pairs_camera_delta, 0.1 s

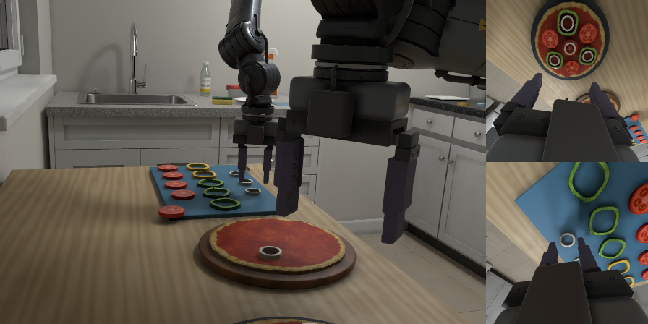R 24 31 1053, -5 97 23, -100 -6 6, 41. L 87 47 454, -5 97 23, -83 -17 54, 94. Base. Camera 1180, 4 -97 -23

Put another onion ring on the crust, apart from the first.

R: position x=+0 y=+7 z=+2 | base forward=+0 left=+0 turn_left=+0.0
